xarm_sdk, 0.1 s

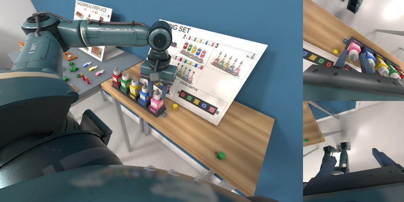R 287 -326 242, 0 0 -100, 0 -100 0, 110. L 377 281 93, -1 0 -100, -33 95 0, 39. Base. Camera 89 54 430, 52 47 -72, 67 -75 0
right.set_servo_cartesian([287.2, -326.1, 242.3, 180.0, -0.2, 0.0])
right.set_gripper_position(850)
left.set_servo_cartesian([376.9, 280.6, 92.8, 179.8, -0.4, -161.0])
left.set_gripper_position(302)
base.move(0.0, 0.0, 0.0)

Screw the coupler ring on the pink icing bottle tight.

right.set_servo_cartesian([287.4, -326.3, 241.9, 180.0, -0.2, 0.0])
left.set_servo_cartesian([376.9, 280.4, 92.7, 179.9, -0.4, -131.9])
base.move(0.0, 0.1, 0.0)
